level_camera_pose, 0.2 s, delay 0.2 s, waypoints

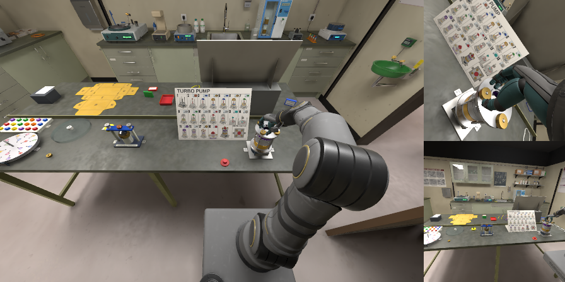R 250 480 473, -2 100 5, -32 -5 94, 35, tips 13 16 104, 20 63 105, 5 63 105. Base. Head 0 50. Camera 688, 0 77 64, 100 0 0
R563620368498600505468495594035t500500500i500500500m500500500 B500500500 E500500

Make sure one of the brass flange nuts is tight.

R577619368502600505521495598035m500499500 E503500
